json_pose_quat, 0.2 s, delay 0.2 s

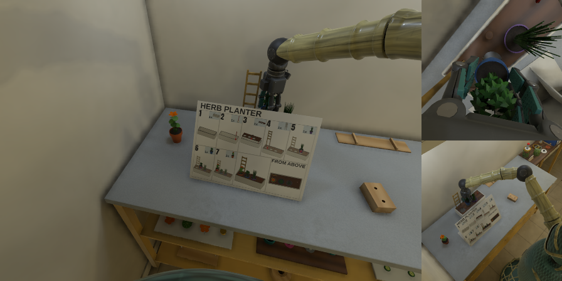R 889 -54 173, 0 -1 -100, -87 -50 0, 57. Base. Head 13 43. Camera 131 18 666, 71 16 -69, 22 -97 0
{"arm": {"position": [0.889, -0.054, 0.173], "rotation": [0.002, 0.866, -0.500, 0.004], "gripper": 0.057}, "base": [0.000, 0.000, 0.000], "head": [0.227, 0.757]}

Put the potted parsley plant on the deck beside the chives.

{"arm": {"position": [0.889, -0.055, 0.167], "rotation": [0.002, 0.866, -0.500, 0.003], "gripper": 0.050}}
